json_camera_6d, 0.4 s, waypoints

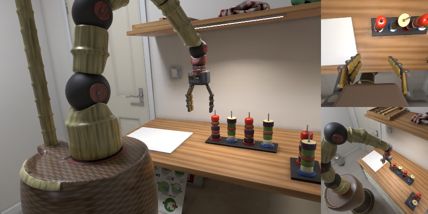R 192 7 1077, 8 97 23, 85 5 -52, 90. Base. Camera 482, -8 -97 -23
{"arm": {"position": [0.192, 0.007, 1.077], "rotation": [0.515, -0.238, 0.823, 0.853, 0.053, -0.518], "gripper": 0.090}, "base": [0.000, 0.000, 0.000]}

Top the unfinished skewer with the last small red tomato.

{"done": true}
